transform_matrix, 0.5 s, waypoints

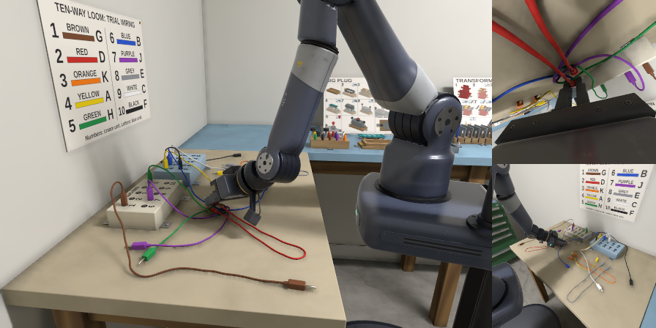R 509 158 27, 78 -24 -57, 42 88 21, 11. Base. Camera 193 771 349, 33 -89 -32, -94 -35 -1
matrix: -0.457 0.422 0.783 0.509 0.404 0.883 -0.240 0.158 -0.792 0.207 -0.574 0.027; gripper: 0.011
base: 0.000 0.000 0.000

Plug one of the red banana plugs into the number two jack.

matrix: -0.205 0.729 0.653 0.539 0.796 0.512 -0.322 0.174 -0.569 0.454 -0.685 0.119; gripper: 0.000
